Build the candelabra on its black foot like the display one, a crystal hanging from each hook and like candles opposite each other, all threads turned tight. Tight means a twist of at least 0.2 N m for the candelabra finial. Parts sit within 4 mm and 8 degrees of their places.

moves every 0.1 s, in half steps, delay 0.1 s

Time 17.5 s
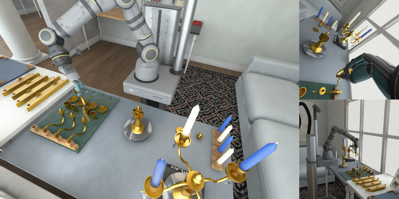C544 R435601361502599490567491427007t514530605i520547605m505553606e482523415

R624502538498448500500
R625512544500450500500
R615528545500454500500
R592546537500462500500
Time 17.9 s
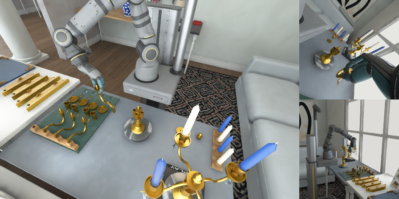C544 R454601367504599490585491448007t514530605i520547605m505553606e491519417

R563550525500472500500
R535538513
hold
hold
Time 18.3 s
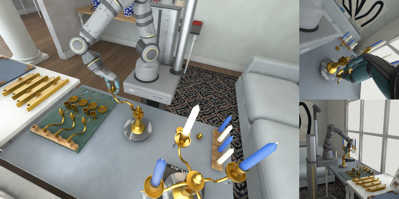C544 R466607372505599491593492464007t514530605i520547605m505553606e495518418

hold
hold
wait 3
R503502494
hold
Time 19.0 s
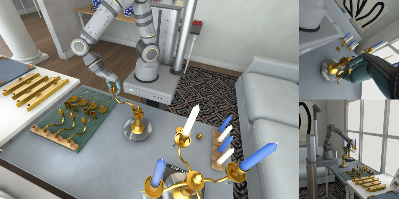C544 R466608373505599491593492465007t514530605i520547605m505553606e495519418

hold
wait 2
R502498498496496497500
R500496498492490497500
R498496498489484494500
